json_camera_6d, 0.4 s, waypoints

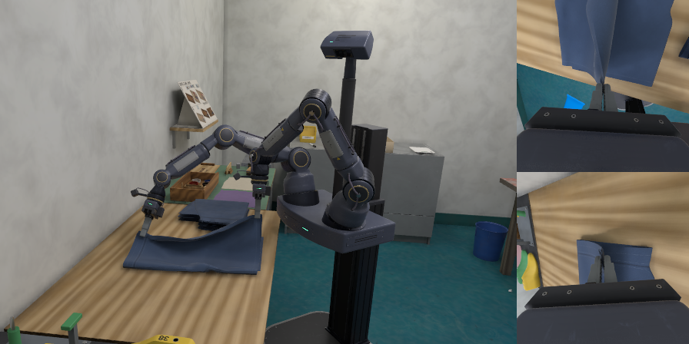R -435 234 1509, -24 92 -31, -9 30 95, 5. L -4 165 1523, -6 100 3, -2 -3 100, 3. Base. Camera 716, 4 -96 -26
{"right": {"position": [-0.435, 0.234, 1.509], "rotation": [-0.966, -0.257, -0.013, -0.092, 0.296, 0.951], "gripper": 0.005}, "left": {"position": [-0.004, 0.165, 1.523], "rotation": [-0.998, -0.057, -0.022, -0.021, -0.033, 0.999], "gripper": 0.003}, "base": [0.000, 0.000, 0.000]}

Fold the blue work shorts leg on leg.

{"right": {"position": [-0.436, 0.246, 1.521], "rotation": [-0.969, -0.249, -0.003, -0.087, 0.328, 0.941], "gripper": 0.000}, "left": {"position": [-0.004, 0.188, 1.571], "rotation": [-0.998, -0.065, -0.014, -0.015, 0.029, 0.999], "gripper": 0.006}, "base": [0.000, 0.000, 0.000]}
